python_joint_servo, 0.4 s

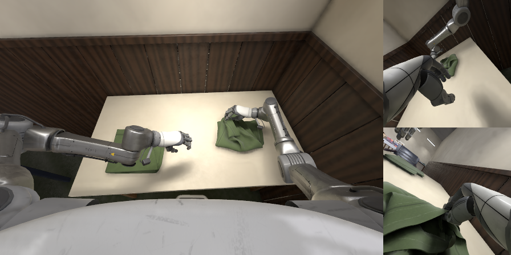R joints 25 24 -2 64 93 -75 -85, 646 -225 57, 17 52 -84, 26 80 55, 0, tips 17 41 135, 25 55 136, 8 56 136, -12 52 131. L joints 46 59 -97 131 -3 -25 54, 389 49 163, 8 -24 -97, -30 92 -25, 43, tips 14 -21 134, 25 -80 135, 6 -80 135, -11 -80 131. Torso joints 857. Base. Camera 126 0 762, 54 0 -84, 1 -100 0
right.servo_j([0.434, 0.415, -0.027, 1.123, 1.630, -1.303, -1.481])
right.gripper.move(0.000)
right.move_thumb(0.017, 0.041, 0.135)
right.move_index(0.025, 0.055, 0.136)
right.move_middle(0.008, 0.056, 0.136)
right.move_ring(-0.012, 0.052, 0.131)
left.servo_j([0.805, 1.029, -1.693, 2.290, -0.048, -0.442, 0.943])
left.gripper.move(0.043)
left.move_thumb(0.014, -0.021, 0.134)
left.move_index(0.025, -0.080, 0.135)
left.move_middle(0.006, -0.080, 0.135)
left.move_ring(-0.011, -0.080, 0.131)
torso.move(0.857)
base.move(0.000, 0.000, 0.000)

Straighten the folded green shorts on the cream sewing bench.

right.servo_j([0.321, 0.403, -0.084, 1.429, 1.397, -1.090, -1.127])
right.move_thumb(0.023, 0.081, 0.114)
right.move_index(0.020, 0.032, 0.125)
right.move_middle(0.006, 0.045, 0.129)
right.move_ring(-0.012, 0.051, 0.131)
left.move_middle(0.007, -0.081, 0.135)
